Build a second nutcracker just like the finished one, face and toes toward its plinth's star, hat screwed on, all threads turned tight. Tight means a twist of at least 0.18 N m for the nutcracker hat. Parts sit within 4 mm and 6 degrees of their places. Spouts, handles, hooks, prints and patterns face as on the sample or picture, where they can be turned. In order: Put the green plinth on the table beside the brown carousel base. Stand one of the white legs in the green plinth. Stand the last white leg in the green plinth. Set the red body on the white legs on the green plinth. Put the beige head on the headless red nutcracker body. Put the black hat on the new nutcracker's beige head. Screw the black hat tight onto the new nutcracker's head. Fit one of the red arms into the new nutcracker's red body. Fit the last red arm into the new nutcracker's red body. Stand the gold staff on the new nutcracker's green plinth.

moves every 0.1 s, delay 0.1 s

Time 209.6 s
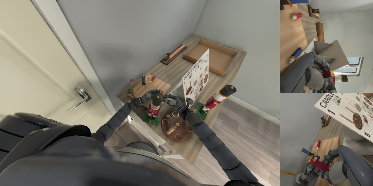C556 R542642334418537544554525580018t515530624i523563625m507563625r490543556l478542551e603620221 L535635340583451474456469416014t515468624i524439626m506438625r490460560l479460554e443634266 E517556

Rt500497500i500503500m500503500
Rt500498500 Lr499499498l500499498
Rr500499501l500499501
R502498500i500501500m500501500r500498504 L499500500
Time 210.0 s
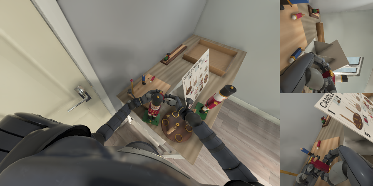C556 R542642334418537544554525580024t515527624i523566625m507566625r490543556l478542551e603620221 L535635340583451474456470416014t515468624i524439626m506438625r490459557l479459552e443634266 E517556

R510491498t500499500l501498505 L493502500503501500500t504476492r500498499l500499499
R518483494500500498500r500499507l501499504 L484504499506503500500
R516482487498498492500l501499506 L476501497510505501500
R508484481497496486500t501501500m500499500r500500505l500499505 L470497494514506502500
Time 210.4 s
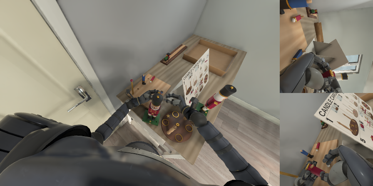C556 R547637332419540543555523580025t514527624i523567625m507567625r490540562l479540555e607616219 L530636339583453469453475415014t515467625i524439626m506438625r490457556l478458551e442634267 E517556

R501486479497495483500t501500500i501500500r500500502l500500502 L464493490516505503500e469496502
R498489479498494482500r500500501l500500502 L460490485516503504500e464495494
R496492478500493484500 L459489480514500506500
R495494476503492487500 L462488477513497508500
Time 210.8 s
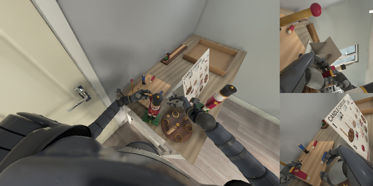C556 R548632324427558536554515583024t515527624i524567625m507566625r490541565l478539559e614610218 L517634335582465455449490414014t515467625i524439626m506438625r490457556l478458550e429632267 E517556

R491497475508494497500 L467488475512495509500
R487498475511496508500 L474489476510492510500
R484498474511498514500 L483491478507491511500
R484497476510500514500 L492493481505491510500
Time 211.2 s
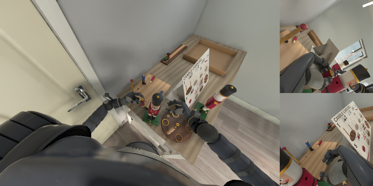C556 R543631312426556537546502589025t515527624i524567625m507566625r490540566l478539560e615607209 L502629324590488459459499409014t515467625i524439626m506438625r490457556l478458550e413627253 E517556

R483498484507501510500e480509473 L502496486503493507500
R484499493504500506500 L509498491501496504500
R490500500502500503500 L508500496
hold
